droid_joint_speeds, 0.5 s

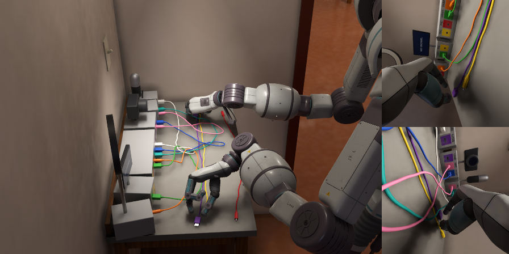R joints 12 12 -9 99 -27 -49 -11, 685 -333 27, 33 -67 -66, 94 33 13, 8, tips 21 38 153, 24 78 155, 9 54 93. L joints 37 41 -69 111 -20 -101 47, 556 266 46, 9 74 -67, -99 0 -13, 9, tips 21 -37 153, 24 -79 155, 9 -54 93. Torso joints 563. Base. Camera 327 1274 1084, 19 -80 -57, -98 -21 -4

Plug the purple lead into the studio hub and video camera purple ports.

[-0.01, 0.00, -0.07, 0.00, -0.04, 0.00, 0.05, 0.94, 0.000, 0.000, 0.000, 0.000, 0.000, 0.000, 0.000, 0.000, 0.000, -0.02, -0.02, -0.02, -0.07, -0.03, 0.05, 0.04, 0.93, 0.000, 0.000, 0.000, 0.000, 0.000, 0.000, 0.000, 0.000, 0.000, -0.001, 0.000, 0.000, 0.000]
